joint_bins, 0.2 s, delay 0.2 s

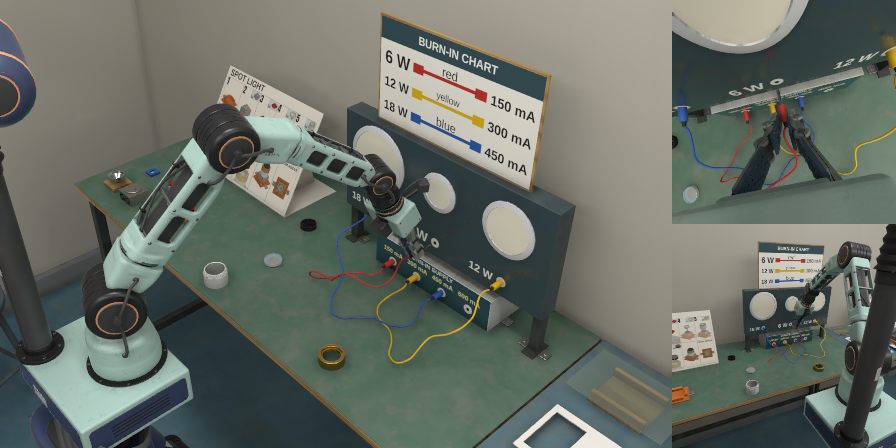R joints 23 34 12 92 1 27 -16, 673 -134 167, 46 1 -89, 0 -100 0, 12. Torso joints 339. Base. Camera -380 -1050 1229, 54 61 -58, 74 -67 -1

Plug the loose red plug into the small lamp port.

125 134 127 117 126 133 131 0 128 128 128 128
